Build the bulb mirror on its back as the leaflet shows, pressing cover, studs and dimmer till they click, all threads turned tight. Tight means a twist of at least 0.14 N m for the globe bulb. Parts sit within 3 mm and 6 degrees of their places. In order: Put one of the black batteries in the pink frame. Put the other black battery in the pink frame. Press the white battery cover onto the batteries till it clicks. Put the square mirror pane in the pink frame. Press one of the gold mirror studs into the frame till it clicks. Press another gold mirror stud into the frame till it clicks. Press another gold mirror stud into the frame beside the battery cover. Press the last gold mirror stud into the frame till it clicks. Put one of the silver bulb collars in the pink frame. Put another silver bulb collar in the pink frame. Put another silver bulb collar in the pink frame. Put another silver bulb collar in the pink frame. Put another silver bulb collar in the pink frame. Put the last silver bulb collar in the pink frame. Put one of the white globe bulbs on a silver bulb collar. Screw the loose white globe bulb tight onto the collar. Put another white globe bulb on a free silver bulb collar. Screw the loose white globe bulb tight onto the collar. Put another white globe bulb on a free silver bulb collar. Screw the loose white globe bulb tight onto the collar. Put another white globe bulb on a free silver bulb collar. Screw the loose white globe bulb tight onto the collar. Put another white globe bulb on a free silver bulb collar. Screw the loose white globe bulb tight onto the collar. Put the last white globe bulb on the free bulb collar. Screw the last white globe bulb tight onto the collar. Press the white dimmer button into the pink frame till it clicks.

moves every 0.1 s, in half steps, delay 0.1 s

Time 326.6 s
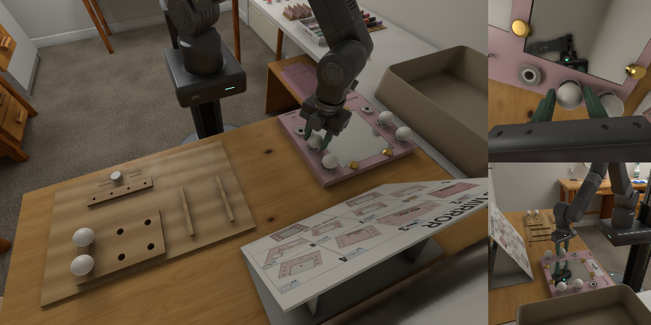C553 R543624359500600500580500440044e512491404

R497498501500382500500
R497498501500382500500
R497498501500382500500
R497498501500382500500
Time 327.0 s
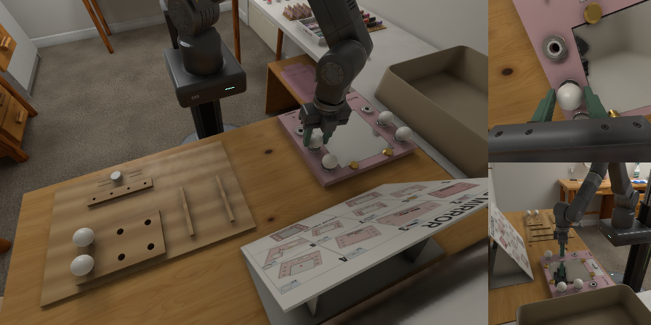C553 R543624359500600500597500526044e512491404

R499498502500384500500
R500498500500384500500
R497500501500382500500
R497500501500382500500
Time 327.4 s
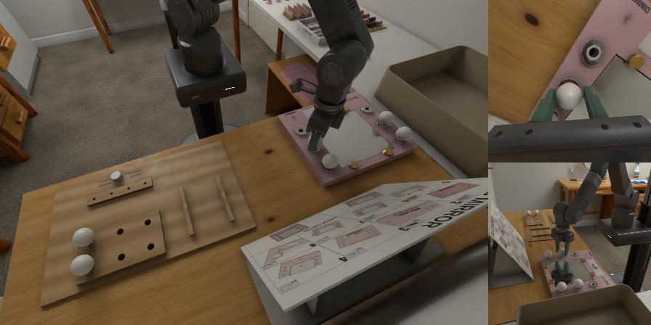C553 R543624359500600500540500592044e512491404

R497498501500382500500
R497498501500382500500
R497498501498382499500
R497498501498382499500
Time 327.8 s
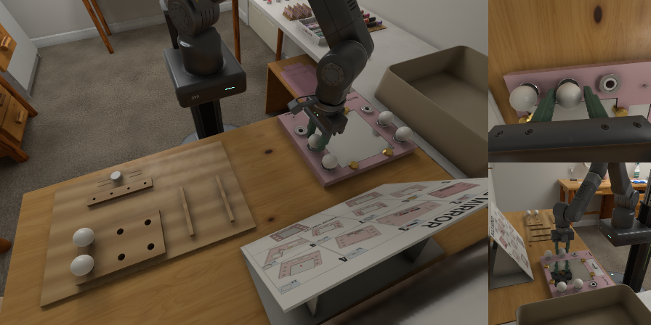C553 R543624359500600501453500588044e512491404

R497498501500382500500
R498498499500382500500
R498498499500382500500
R497498501500382500500
